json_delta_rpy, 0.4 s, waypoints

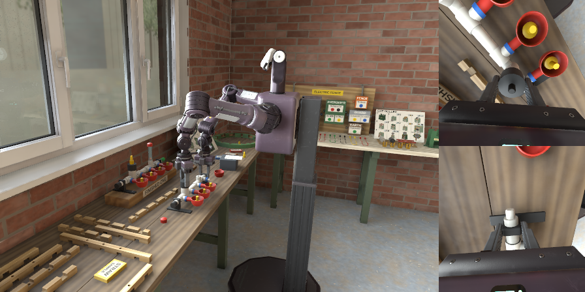R 452 -66 51, 0 0 -100, -100 1 0, 34. L 456 203 109, 0 0 -100, -71 70 0, 46. Base. Camera -128 1502 692, 29 -92 -27, -95 -30 2

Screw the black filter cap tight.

{"right": {"position": {"x": -0.2, "y": 0.2, "z": 0.3}, "rotation": {"roll": 0.0, "pitch": 0.1, "yaw": 0.0}, "grip": 0.00}, "left": {"position": {"x": -0.2, "y": -0.1, "z": -1.0}, "rotation": {"roll": 0.0, "pitch": 0.1, "yaw": 0.0}, "grip": 0.55}, "base": {"forward": -0.1, "left": -0.1, "turn_left": 0.0}}
